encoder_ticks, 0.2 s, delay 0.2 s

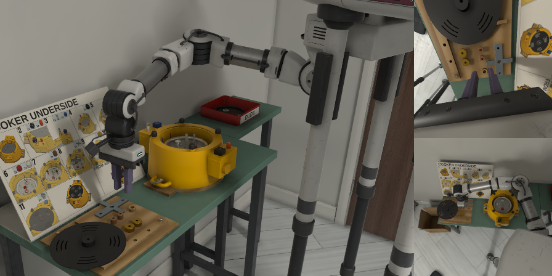R joints -29 98 -104 88 -81 76 5, 421 537 859, -1 1 -100, 94 34 0, 23. Torso joints 634. Base. Camera -461 1044 1447, 68 -61 -41, -65 -76 4
1723,3168,869,3051,1129,2917,2102,23,634,0,0,2048

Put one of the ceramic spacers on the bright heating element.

1690,3125,834,3011,1095,2880,2151,23,634,0,0,2048
